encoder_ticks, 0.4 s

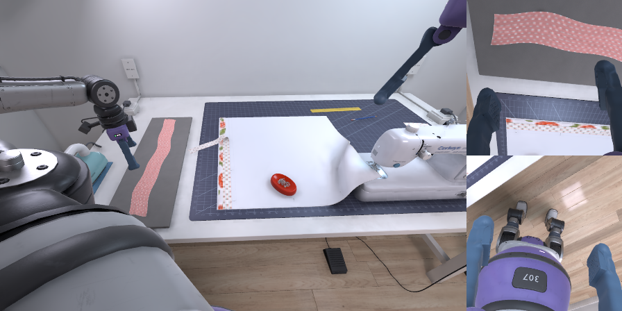R joints 120 4 -87 74 -62 102 -107, 444 26 487, 0 0 -100, 0 -100 0, 100. L joints 72 117 -89 111 94 -71 -30, 235 615 193, 4 -2 -100, 39 92 0, 100. Torso joints 279. Camera 102 57 613, 55 51 -67, 68 -73 0
3413,2098,1053,2885,1341,3212,830,100,2869,3382,1035,3309,3114,1243,1706,100,279

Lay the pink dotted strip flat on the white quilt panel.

3414,2098,1053,2884,1341,3214,830,100,2982,3388,823,3314,3007,1316,1567,100,278
